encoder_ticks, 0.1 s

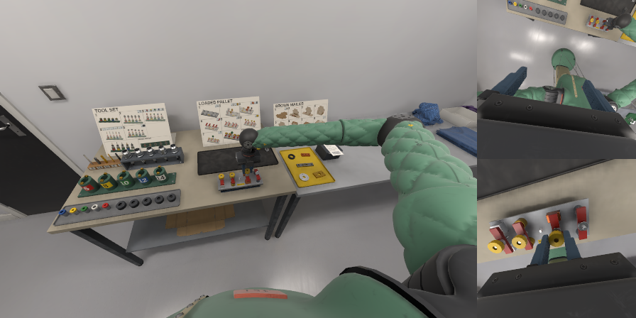R joints 77 45 -98 114 -106 78 -109, 665 -153 108, 0 0 -100, 0 -100 0, 28. L joints 161 54 -105 112 -34 113 -116, 419 263 870, 0 0 -100, 0 -100 0, 110. Torso joints 829. Base. Head -10 45. Camera 142 -13 740, 69 -12 -71, -17 -98 0
2923,2565,936,3346,843,2939,806,28,3881,2657,849,3318,1656,3332,732,110,829,0,0,2048,1934,2559

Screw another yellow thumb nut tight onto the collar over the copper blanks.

2922,2564,936,3344,842,2938,805,0,3880,2657,848,3318,1655,3331,731,110,829,0,0,2048,1934,2559
